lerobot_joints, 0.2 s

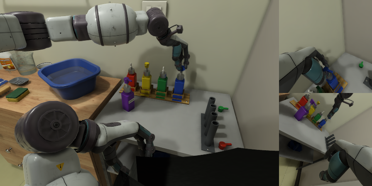R joints 16 -4 -52 138 -67 -115 19, 377 -19 911, 0 -39 -92, 95 -29 12, 50, tips 22 23 154, 30 93 155, 6 93 154. L joints 100 30 -81 84 62 -55 48, 874 -11 980, -5 -23 -97, -97 24 -1, 2, tips 22 -47 151, 34 -81 156, 6 -59 149. Torso joints 478. Base. Camera 163 -145 1306, 74 37 -57, 44 -90 -2
{"right_j1.pos": 16.5, "right_j2.pos": -4.5, "right_j3.pos": -52.1, "right_j4.pos": 138.3, "right_j5.pos": -67.2, "right_j6.pos": -115.2, "right_j7.pos": 19.1, "right_grip.pos": 42, "right_thumb_x.pos": 21.5, "right_thumb_y.pos": 23.1, "right_thumb_z.pos": 153.6, "right_index_x.pos": 29.7, "right_index_y.pos": 93.0, "right_index_z.pos": 154.6, "right_middle_x.pos": 5.9, "right_middle_y.pos": 93.3, "right_middle_z.pos": 154.2, "left_j1.pos": 99.7, "left_j2.pos": 29.8, "left_j3.pos": -80.8, "left_j4.pos": 83.6, "left_j5.pos": 61.5, "left_j6.pos": -54.7, "left_j7.pos": 48.2, "left_grip.pos": 2, "left_thumb_x.pos": 22.0, "left_thumb_y.pos": -46.9, "left_thumb_z.pos": 150.7, "left_index_x.pos": 34.3, "left_index_y.pos": -80.9, "left_index_z.pos": 155.9, "left_middle_x.pos": 6.1, "left_middle_y.pos": -58.6, "left_middle_z.pos": 149.1, "t1.pos": 478.4, "forward.pos": 0.0, "left.pos": 0.0, "turn_left.pos": 0.0}

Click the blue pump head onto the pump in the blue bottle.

{"right_j1.pos": 16.5, "right_j2.pos": -4.5, "right_j3.pos": -52.1, "right_j4.pos": 138.2, "right_j5.pos": -67.2, "right_j6.pos": -115.2, "right_j7.pos": 19.1, "right_grip.pos": 42, "right_thumb_x.pos": 21.6, "right_thumb_y.pos": 23.1, "right_thumb_z.pos": 153.7, "right_index_x.pos": 29.7, "right_index_y.pos": 92.5, "right_index_z.pos": 154.7, "right_middle_x.pos": 5.9, "right_middle_y.pos": 93.5, "right_middle_z.pos": 154.3, "left_j1.pos": 99.6, "left_j2.pos": 29.7, "left_j3.pos": -80.8, "left_j4.pos": 82.8, "left_j5.pos": 63.5, "left_j6.pos": -54.1, "left_j7.pos": 44.4, "left_grip.pos": 0, "left_thumb_x.pos": 29.2, "left_thumb_y.pos": -74.7, "left_thumb_z.pos": 138.4, "left_index_x.pos": 28.9, "left_index_y.pos": -45.4, "left_index_z.pos": 140.6, "left_middle_x.pos": 6.3, "left_middle_y.pos": -57.0, "left_middle_z.pos": 148.1, "t1.pos": 478.3, "forward.pos": 0.0, "left.pos": -0.1, "turn_left.pos": 0.0}
